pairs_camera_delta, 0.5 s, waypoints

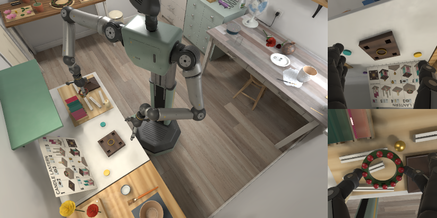R -665 -148 1466, -10 59 80, -49 -73 48, 71, tips 0 -45 145, 23 83 143, 0 44 146, -23 84 142. L -233 139 1246, -51 59 63, 24 80 -55, 126, tips 0 76 145, 23 -74 147, 0 -74 147, -23 -74 147. Base. Camera 2105, 3 -53 -84

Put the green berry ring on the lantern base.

R: position x=+109 y=+86 z=-66 rotation rx=+0.2 ry=-9.2 rz=-15.1 grip=-14 thumb thumb_x=+0 thumb_y=+21 thumb_z=-3 index index_x=+0 index_y=-2 index_z=+1 middle middle_x=+0 middle_y=-33 middle_z=-6 ring ring_x=+0 ring_y=-5 ring_z=+3 | L: position x=+0 y=+0 z=+0 | base forward=+0 left=+0 turn_left=+0.0
